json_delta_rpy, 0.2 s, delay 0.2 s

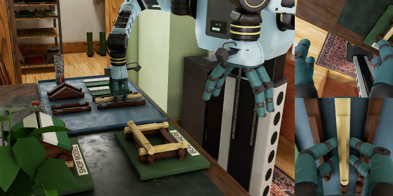R 273 -379 31, -1 0 -100, 45 89 0, 14, tips 19 -15 130, 19 15 130, -19 15 130, -19 -15 130. L 508 263 255, 0 0 -100, 0 -100 0, 112, tips 19 66 131, 19 -66 131, -19 -66 131, -19 66 131. Base. Camera 1165 617 527, -68 -64 -35, -69 72 1

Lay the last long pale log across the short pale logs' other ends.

{"right": {"position": {"x": 21.4, "y": 44.0, "z": 17.0}, "rotation": {"roll": 0.1, "pitch": -0.1, "yaw": 12.9}, "grip": 0.00}}
